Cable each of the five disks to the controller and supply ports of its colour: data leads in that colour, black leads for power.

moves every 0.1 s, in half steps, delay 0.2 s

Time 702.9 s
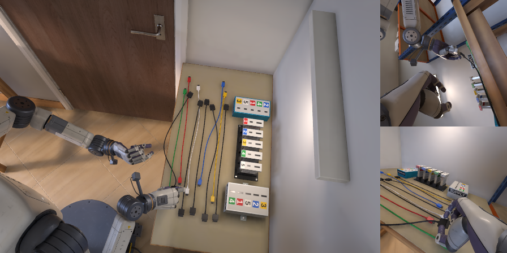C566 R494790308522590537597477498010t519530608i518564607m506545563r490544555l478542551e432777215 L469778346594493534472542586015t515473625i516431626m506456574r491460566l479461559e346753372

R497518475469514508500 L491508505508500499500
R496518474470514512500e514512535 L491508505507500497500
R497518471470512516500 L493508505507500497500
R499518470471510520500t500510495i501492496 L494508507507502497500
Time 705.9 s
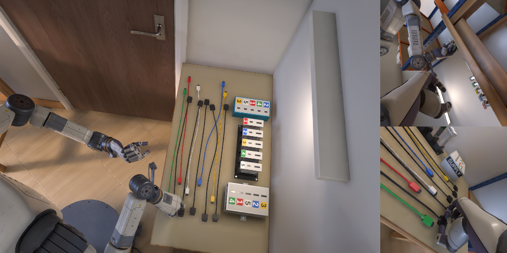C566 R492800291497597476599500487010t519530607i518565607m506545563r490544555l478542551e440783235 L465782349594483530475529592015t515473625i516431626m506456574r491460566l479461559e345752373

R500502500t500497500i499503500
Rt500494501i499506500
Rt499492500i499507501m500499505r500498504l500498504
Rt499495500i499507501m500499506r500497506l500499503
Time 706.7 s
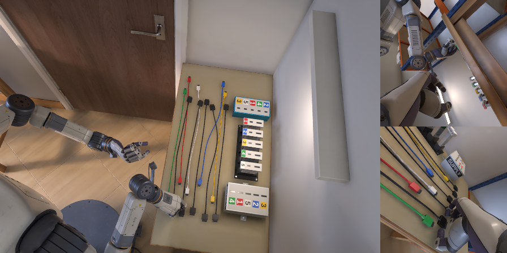C566 R492800292497597476599500487021t517522607i517573607m506544570r490541562l478540556e440783235 L465782349594483530475529592015t515473625i516431626m506456574r491460566l479461559e345752373

R507506506500512500500i499501501m500500502r500500502l500500502
R503510501500506500500
R500512500i500500501r500499501
R500512500i500499501r500499501
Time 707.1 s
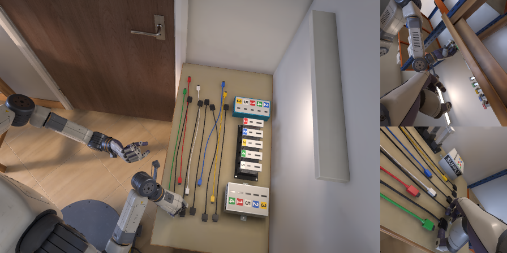C566 R493801293495597476598500480022t517522607i516575608m506544574r490541565l478539559e440783238 L465782349594483530475529592015t515473625i516431626m506456574r491460566l479461559e345752373

R500514500i500499501
Ri500499501
R498514501t500503499i500497500
Rt501509497i502490497m500500497r500500498l501500498 L503502501
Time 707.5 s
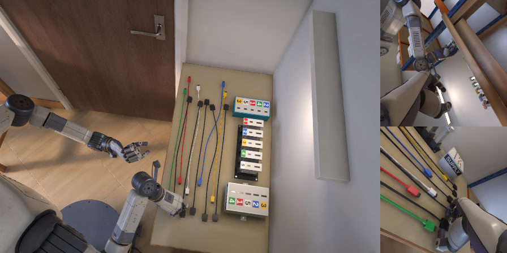C566 R494801293496597477598499480022t517522607i516574607m506544574r490540566l478539559e439783238 L465782349594483530476529592015t515473625i516431626m506456574r491460566l479461559e345752373

Rt502516495i503485495r500500497
Rt502515495i503484495m500500497l501500497
Rt502510498i501492498m500500497r500500497
Rt501505500i500495500m500500497r500500497l501500498
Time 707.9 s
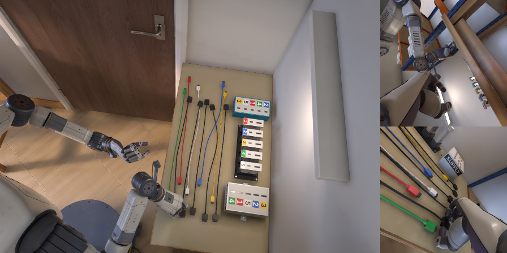C566 R494802293496597477598499480010t516530604i518566604m506544572r490540564l479539557e439783238 L465782349594483530475529592015t515473625i516431626m506456574r491460566l479461559e345752373

Rt501500501i500499501m500500497r500500497l500500498
Rt500496502i499502503m500500497r500500497l500500498
R499510498t501497502m500500497r500501498l500501498
Rt501499501i500500502m500500501r500501500l500501501
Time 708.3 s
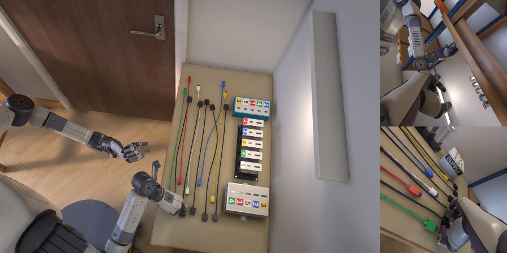C566 R494802293496597477598499480010t517530604i518566605m506544568r490540561l479539555e439783238 L465782349594483530476529592015t515473625i516431626m506456574r491460566l479461559e345752373

Rt501505499i500496500r500501501
Rt502511497i502490498m500500501l500500501
Rt502515494i502486495m500501498r500501498l500500498
Rt502515494m500500497
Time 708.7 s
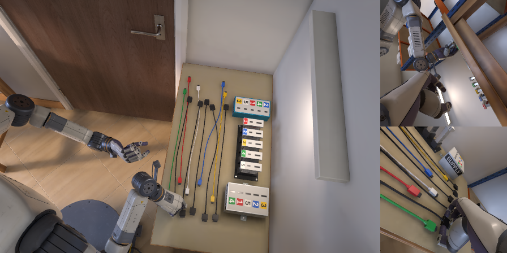C566 R494802293496597477598499480010t517530605i518566605m506544568r490541560l479540555e439783238 L465782349594483530476529592015t515473625i516431626m506456574r491460566l479461559e345752373

R500506500t502516494m500500497r500501497l500501498
R500502500500500500500m500500497l500501498
R500498500i503485494r499501498
R500492500
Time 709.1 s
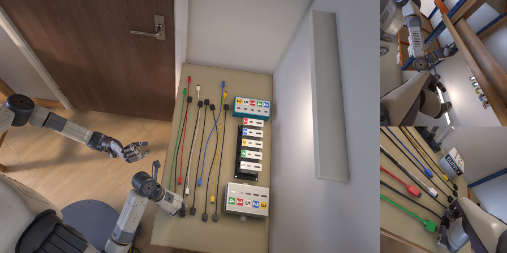C566 R494801293496597477598499480009t517531605i518566606m506544565r490542558l478541553e439783238 L465782349594483530475529592015t515473625i516431626m506456574r491460566l479461559e345752373

R500486500
R500482500
R500486500
hold
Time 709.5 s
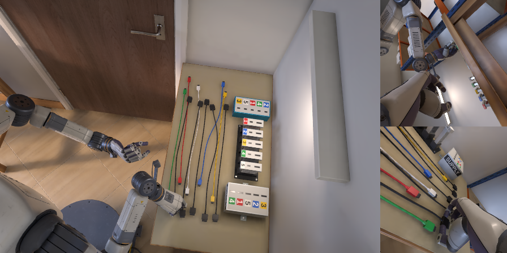C566 R494800293496597477598499480009t517531606i519566607m506544563r490543556l478541551e440783239 L465782349594483530475529592015t515473625i516431626m506456574r491460566l479461559e345752373

hold
hold
hold
R501482504502496499500 L497496497499502498500t500494499i500504499
R504464509506490500500e502500510 L493490494496504495500t501484496i501514496m500500498r500500498l500500499
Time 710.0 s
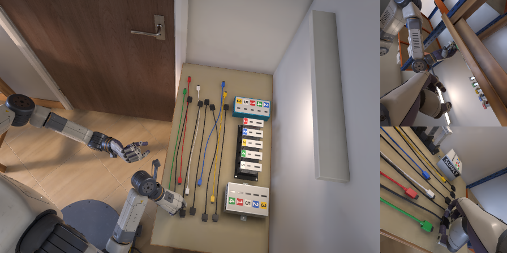C566 R494798293496597477598499480009t517531606i519566607m506544563r490543556l478541551e440783239 L465782349594483530475529592015t515473625i516431626m506456574r491460566l479461559e345752373

R508454521516482496500e500500506 L491484488493508494500t500493499i500506499m499500500r499500500l501500500
R510458531525476492500 L488480485491510493500t502486496i502512496m500500498r500500498l500500498
R512470536531474490500 L488478485491510493500t500507502i499495502m500500501r500500501l500500501
R511482541535474491500 L488476485490510491500
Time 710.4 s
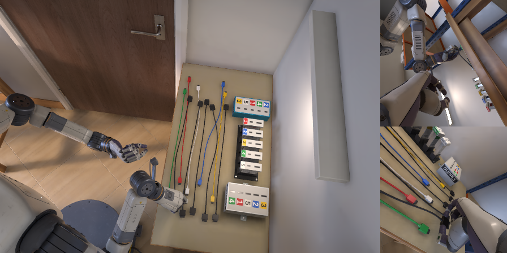C566 R495791297501599486600498491009t517531606i519566607m506544563r490543556l478541551e440783239 L463779347595481527481534592000t516462622i516441624m506456573r490460565l479461559e345751374

R511492541537474490500 L489476483488510492500r500500502
R511498541539474489500 L489476483488512492500t499504501
R511504539541474489500 L489476483489512494500
R511506539541474489500 L492476484489512494500
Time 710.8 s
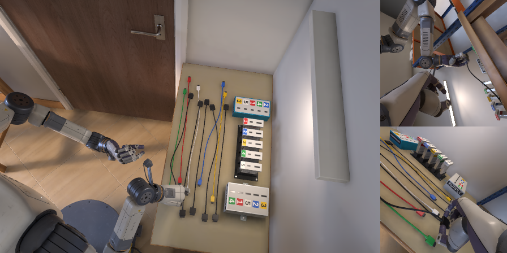C566 R498788306508599512599491508009t517531606i519566607m506544563r490543556l478541551e437783233 L461774343595478521490542590008t515469624i515436626m506456574r490460566l478461560e345750375

R512510536541476489500 L493476483488512496500
R513512538541476489500e491480443 L497478482489512498500
R513516540541476490500 L505482485489512504500
R513516540541476490500 L513490489491510510500
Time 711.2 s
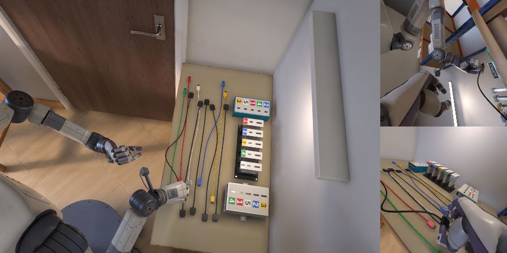C566 R501789315511591540595479521009t517531606i519565607m506544563r490543556l478541551e434780222 L459769340596477515498549587008t515469625i515436626m506456574r490460566l478461560e345749376

R513514544541478495500 L520498496497506514500
R513512551541480501500t503516492m500501499 L523506499500502517500
R513508555541486512500 L526510505503500518500
R510504558537492522500 L524514508505500518500
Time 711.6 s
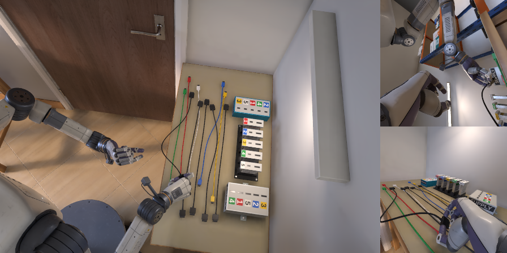C566 R503791325506576565591468528009t517531606i519565607m506545563r490543556l478541551e436777216 L463769338598486511498552585008t515469625i515436626m506456574r490460566l478461560e348746377

R505496558527500530500 L524516508507498517500
R501490551517506538500 L524516508507498517500
R497486542507510545500 L527514509505498518500
R494484534500514545500 L529514508504498516500
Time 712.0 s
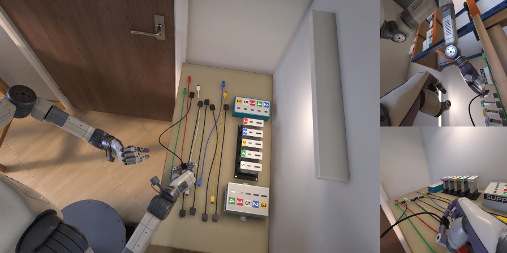C566 R504790337492561579595481524009t518531606i519566607m506545562r490543556l478541551e442779223 L468772340599497512491548587008t515469625i515436626m506456574r490460566l478461560e351743378

R494482528494514545500e508516564 L533514508504498516500
R494482524491516544500e512512564 L533516508504498516500
R495480521489516543500 L535514508505498513500
R492482518487514544500 L535514508504498511500
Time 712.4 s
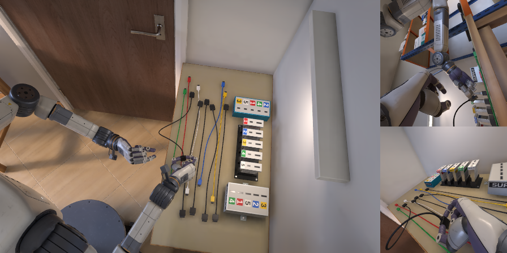C566 R502787343481558579598513514009t518531606i519566607m506545562r490543556l478541551e443782235 L474776341599508513485544588008t515469625i515436626m506456574r490460566l478461560e355740378

R491480516485514544500 L537512507504500509500
R493482516484514543500 L538512509502500510500
R492482514484514541500e547490548 L537510507
R492484512484512536500e552486535 L534508506501498504500
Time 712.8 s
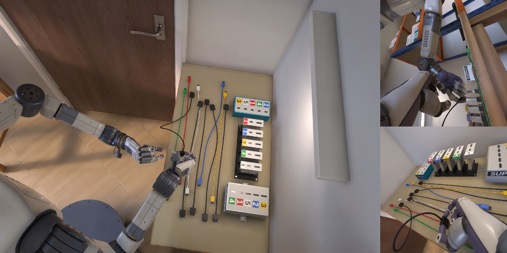C566 R501783347472558577591542502009t518531606i519566607m506545562r490543556l478541551e447783249 L482778343598514514481541589008t515469625i515436626m506456574r490460566l478461560e362738376

R494486507487510528500e540488532 L527506504
R496490506492508523500 L520504503501500502500
R497494503
R499498503498500505500 L504500500
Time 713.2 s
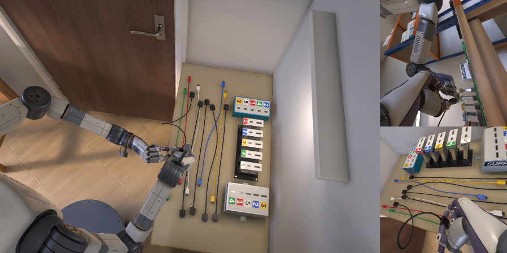C566 R499780348465557574579560491009t518531606i519566607m506545562r490543556l478541551e455781256 L488780344598516514480540590008t515469625i515436626m506456574r490460566l478461560e368738374

hold
hold
hold
L507500502497498503500t500498500
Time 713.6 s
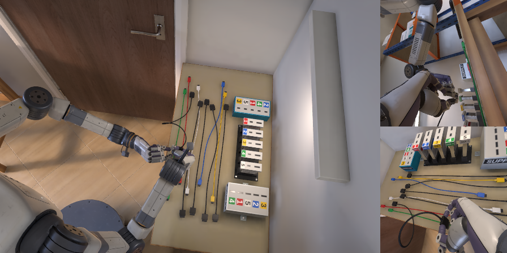C566 R499780348464557574578562490009t518531606i519566607m506545562r490543556l478541551e455780257 L488780344598516514480540590008t515469625i515436626m506456574r490460566l478461560e369737374

L516500502495498508500t501491498i501506498m500500499r500500499l500500499
L526500505495498508500t500498500i499500500m500500501r499500500l501500500
Rt501516491i502485492 L530502505497498508500t501491497i501507498m500500499r500500499l501500499
L527504504498500505500t501485494i502514495m500500497r500500497l500500497e522500485
L520504503t500503501i500498501m500500501r500500501l500501500e516506485
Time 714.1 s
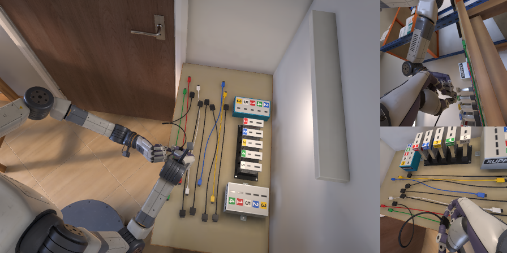C566 R499780348464557574578562490009t518531606i519566607m506545562r490543556l478541551e455781257 L492780345597521515477541588002t515465624i515438625m506456574r490460566l479461559e372736372

L510504503498500501500t499509503m500500502r500500501l500500501
L505500502t500504501i500497501m500500501
Lt500504501i500498501m499500500
Lt500502500
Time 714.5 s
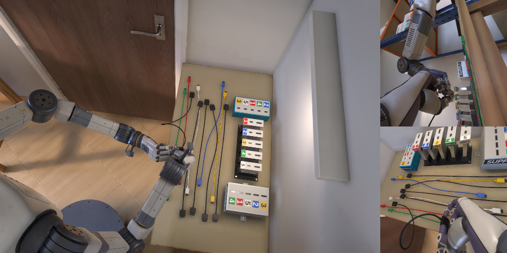C566 R499780348464557574578562490009t517531606i520566608m506545562r490543556l478541551e455780257 L495781345596523515477542588003t515465624i516439625m506456574r490460566l479461559e374737370

Li499499501r500500501
hold
Li500501499m501500500
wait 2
Lt500496500i500504500
Li500503500
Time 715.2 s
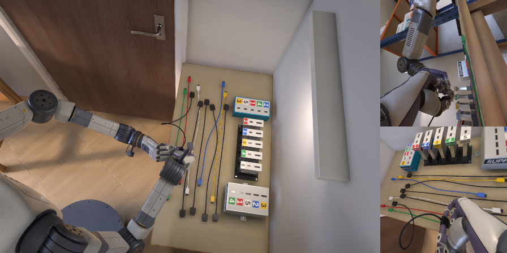C566 R499780348464557574578562490009t517531606i520566608m506545562r490543556l478541551e455780257 L495781345596523515477542588005t515467624i516439625m507456574r490460566l479461559e374737370

Lt500496500i500504500
Lt500496500i501504500
Lt500496500
Rt502515493 Lt500496500i500501500
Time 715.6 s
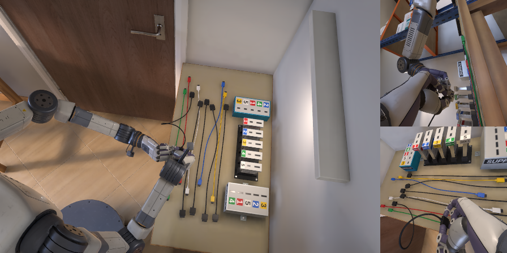C566 R499780348464557574578562490009t517531606i520566608m506545562r490543556l478541551e455780257 L495781345596523515477542588000t515463624i516443625m507456574r490460566l479461559e374737370

Lt500499500i500501500
Lt501489496i502512496m500500499r500500498l500500499
Lt502478490i504523489m500500497r500500497l500500497
Lt503472485i506529484l501500497
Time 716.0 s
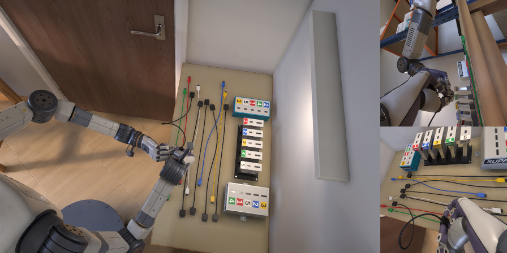C566 R499780348464557574578562490009t517531606i520566608m506545562r490543556l478541551e455780257 L495781345596523515477542588000t516461624i516445626m507456574r490460566l479461559e374737370

Lt502480491i504521490m500500497r500500497
Lt501481492i503519491m500500497r500500497l501499498
Lm500500497r500500497l500500498
Lm500500497r500500497l500500498
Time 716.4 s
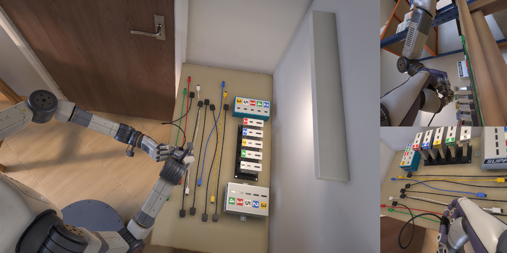C566 R499780349464557574578562490009t517531606i520566608m506545562r490543556l478541551e455780257 L495781345596523515477542588000t516460624i516447625m507456570r490460562l479460556e374737370

Lt501488495i502511495m500500497r500500497l500500498
Lm500500497l500499498
Lm500500497r500499497l500499498
Lt501489496m500500497l500499498
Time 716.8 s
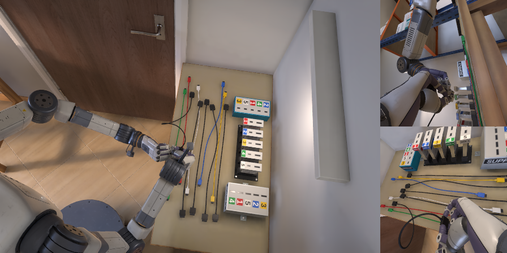C566 R499780349464557574578562490009t517531606i520566608m506545562r490543556l478541551e455780257 L495781345596523515476542588000t516460623i516446625m507456566r490460559l479460553e374737370

hold
Rt502512495i501488494 Lm500499498r499499499l500499499
Rt501504498i500496498
Rt500499500i500501500
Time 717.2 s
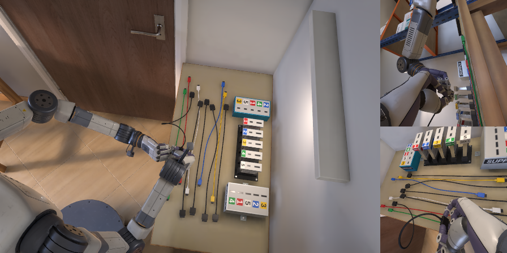C566 R499780349464557574578562490009t517531606i520566608m506545562r490543556l478541551e455780257 L495781345596523515476542588000t516460623i516446625m507456563r490459557l478459551e374737370

Rt500497500i500503500 Lr500498499
Rt499494502i500505500
Rt499489502i498508500m500499505r500499502l500499501
Rt499489501i498505500m500498507r500498506l501498505 Lt501485494i503515494
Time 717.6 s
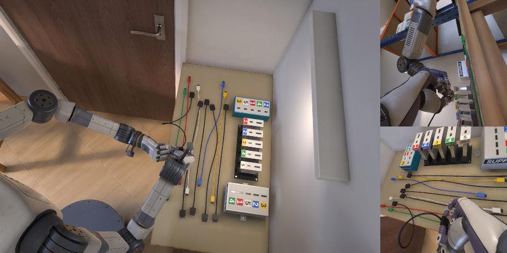C566 R499780348464557574578562490013t517529606i519569608m506545562r490543556l478541551e455780257 L495781345596523515477542588000t516460624i516446625m507455563r490457556l478458551e374737370

Rt499490500i498502500m500499508r500498506l500499504 Lt501482493i503518493
Rt499493498m500500506r500500502 Lt502479491i503520490
Rm500500505r500500502l500500502 Lt503477489i502523488
Rt498498499r500500502 Lt506476488i502526486
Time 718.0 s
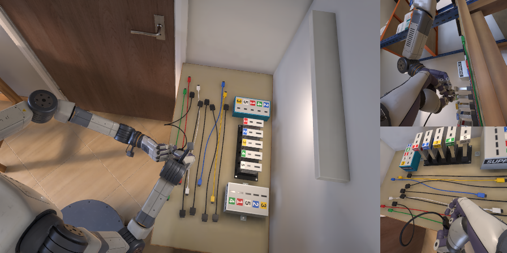C566 R499780349464557574578562490026t517518607i517574608m506544571r490541562l478540555e455780257 L495781345596523515477542588000t514458623i520447625m507455563r490457556l478458551e374737370

Rt499500499r500501503 Lt508474487i503526485
Rr500500502l501500502 Li505526486
Rt499501499r500500502 Lt510475488
Rt499501499
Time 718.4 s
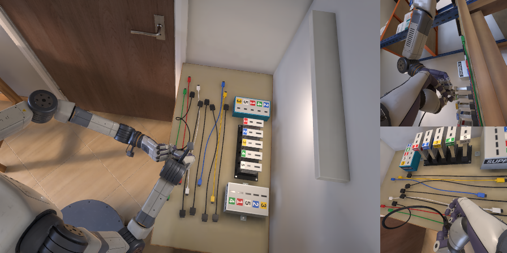C566 R499780349464557574578562490026t517517606i517573608m506543574r490541564l478540557e455780257 L495781345596523515477542588000t511458622i517447625m507455562r490457556l478458551e374737370

Rt499501499r500499501l500500501
Rt500501499
Rt500501499 Lt510481492i504519491
Lt510482493i503517492
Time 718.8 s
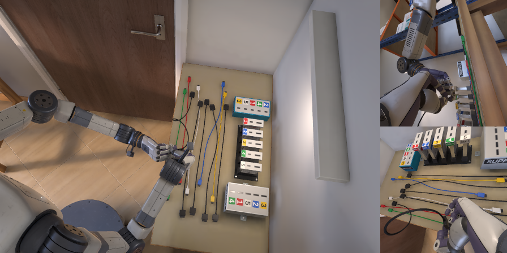C566 R499780349464557574578562490024t517519606i517573608m506543574r490540566l478540559e455780257 L495781345596523515477542588000t511458623i517447625m507455562r490457556l478458551e374737370

Rt499501500
hold
Li501519491
hold
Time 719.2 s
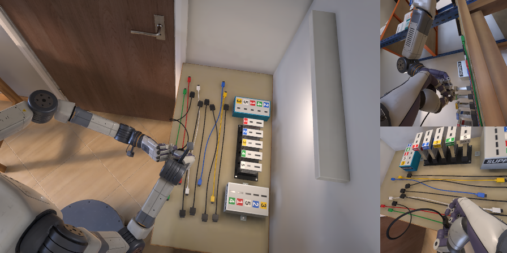C566 R499780349464557574578562490023t518520605i517573608m506543574r490540566l478540559e455780257 L495781345596523515476542588000t515459623i519447625m507455562r490457556l478458551e374737370

Rt498501500
hold
Rt498501501 Lt507483493i500518492
Rt498500501 Lt507485494i500516493
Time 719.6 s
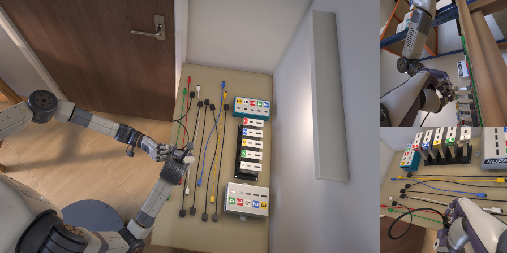C566 R499780349464557574578562490023t517521606i517573608m506543574r490540566l478540559e455780257 L495781345596523515477542588000t515459623i519447625m507455562r490457556l478458551e374737370

Lt507487495i499515494
Lt506488495i498514494
Li501513494
Lt504489496i502511496
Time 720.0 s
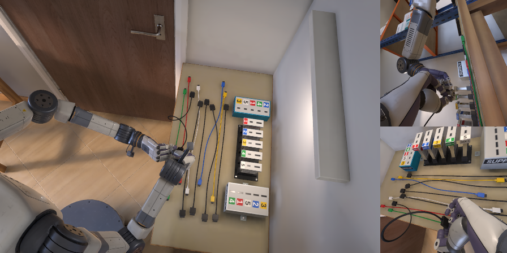C566 R499780349464557574578562490023t517520607i517573608m506543574r490540566l478540559e455780257 L495781345596523515477542588000t518460624i516446625m507455562r490457556l478458551e374737370

Lt502489496i501510496
Li501509496
hold
Lt500488496i502511496
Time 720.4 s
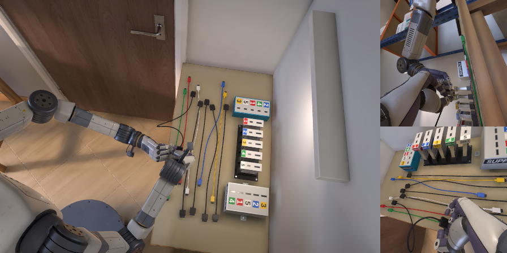C566 R499780349464557574578562490023t517520607i517573608m506543574r490540566l478540559e455780257 L495781345596523515477542588000t520460624i516446625m507455562r490457556l478458551e374737370

Lt500487495i502513495
Rt499500499 Lt501486495i503515494
hold
Lt501486494i503516493
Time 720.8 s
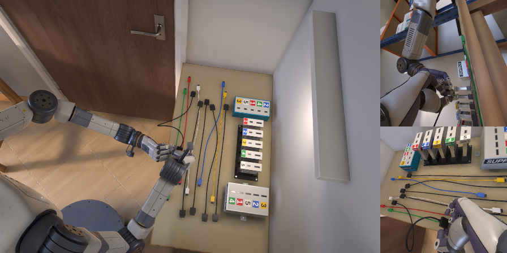C566 R499780349464557574578562490023t517520606i517573608m506543574r490540566l478540559e455780257 L495781345596523515477542588000t519459624i516446625m507455562r490457556l478458551e374737370

Lt500489496i501513495
Lt500491497i501511496
Lt499491497i501511496
hold
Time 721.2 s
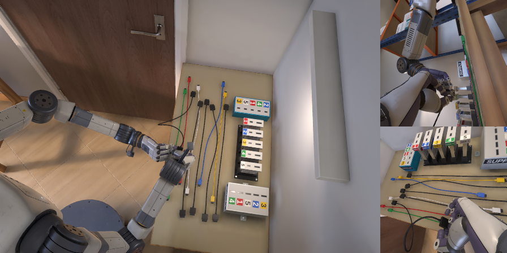C566 R499780349464557574578562490023t517520606i517573608m506543574r490540566l478540559e455780257 L495781345596523515477542588000t518460624i516446625m507455562r490457556l478458551e374737370

R499500498
R504494488501500497500t498501501
R510482470502498495500 Lt500490496i502512495
R509478445504494488500 Lt500488496i502513495
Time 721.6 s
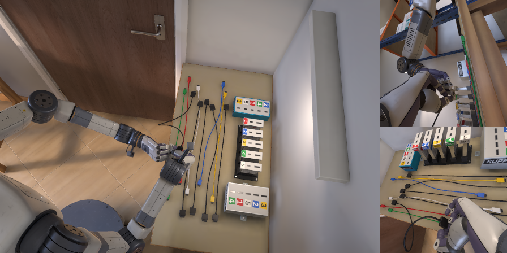C566 R499779348464557574578562490023t518521606i517573608m506543574r490540566l478540559e455780257 L495781345596523515477542588000t518460624i516446625m507455562r490457556l478458551e374737370

R503478424508488477500 Lt500486495i503515494
R490490414513484467500t500499500 L497490499496502500500t500488496i502513495
R477502412518480459500 L495472498491502499500t499493498i501508497
R470512422518478457500 L489450498485504495500t499495498i500507497
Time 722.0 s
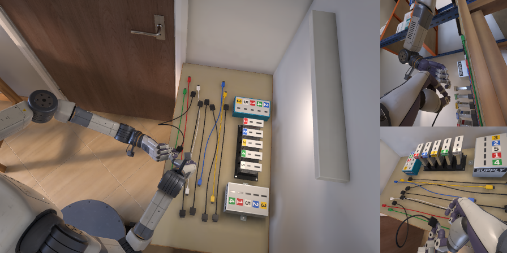C566 R500776335467558574586551498022t516521607i517573608m506543574r490540566l478540559e452781242 L495780345596523514477543587000t517460624i517446625m507455562r490457556l478458551e374737370

R468514435515480460500 L484430498477506492500m500500501
R473516453511484468500 L480416499472508489500i501507498
R479516467510488477500 L481406496470510488500r500500501
R488510481508494486500 L481400495467510487500
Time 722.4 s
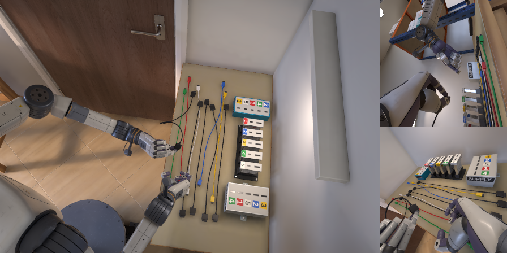C566 R494779321473560576596525515023t516521607i517573608m506543574r490540566l478540559e437778220 L492768344598520508482556581000t517461624i516446625m507455563r490457556l478458551e370732375

L481400490465510488500
L483402489463508489500
L483404489465508488500
L483402485464508486500e484500508
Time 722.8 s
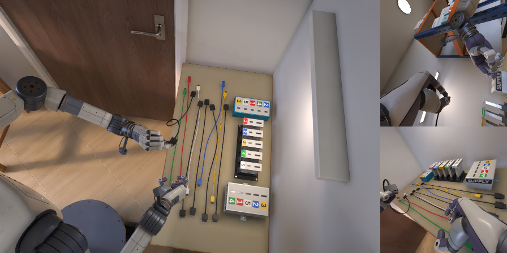C566 R492780319475559577597518518023t516521607i517573608m506543574r490540566l478540559e433776215 L489747342599513498492574566000t517461624i516446626m507455563r490457557l478458551e366728379

L485404482464508486500e489504504
L486406480463508487500e492508501
R500500500 L488404479463508487500e495510498
L489406476463508487500
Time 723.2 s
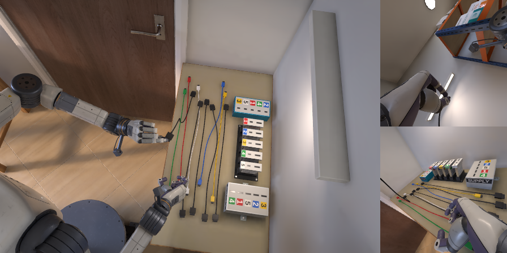C566 R492780319474559577597519518023t516521607i517573608m506543574r490540566l478540559e433777215 L486727339599503490502589546000t517461624i516446626m507455563r490457557l478458551e363728381

L488408475463508487500
L490408469463508487500
L491410467463508487500t498494498i501507497
L494412462463506487500
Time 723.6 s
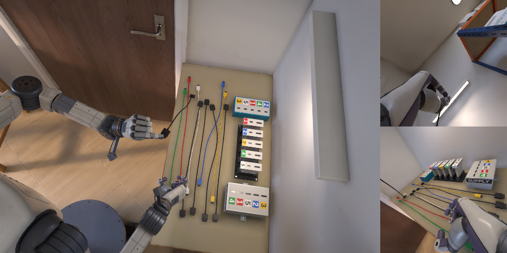C566 R492780319474559577597519518023t516521607i517573608m506543574r490540566l478540559e433777215 L483708333598491485512597520000t517461624i516446626m507455563r490457557l478458551e364731379

L494414462461506487500
L495420459463506489500
L496428463466504490500e542518464
L498442468473502491500e540496476
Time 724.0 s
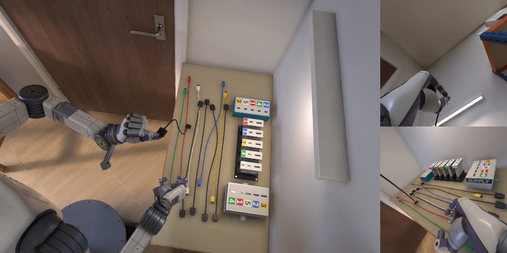C566 R492780319474559577597519518023t516521607i517573608m506543574r490540566l478540559e433777215 L482690326597480484520598493000t515460624i516446625m507455563r490457557l478458551e370737373

L501458474480502493500e534478489
L500476483488502496500t501494498i501507497r500500499e522478496
L499490492t501493498i501508497
L499498498m500500499
